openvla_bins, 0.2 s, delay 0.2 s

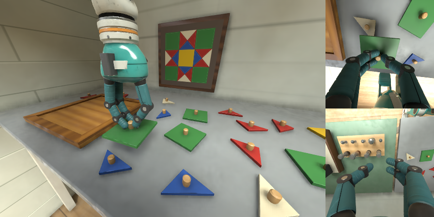R 606 -45 -115, 0 92 40, -90 -18 40, 28, tips 0 -23 145, 12 22 147, -12 22 147. L -69 26 242, 1 91 41, 94 14 -32, 3, tips 0 10 146, 12 -8 147, -12 -12 147. Base. Camera 209, 0 -91 -41

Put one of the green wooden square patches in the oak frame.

128 128 128 128 128 128 58 128 128 128 128 128 128 128 128 128 88 120 147 128 130 129 1 128 128 128 128 128 128 128 128 128 128 128 128
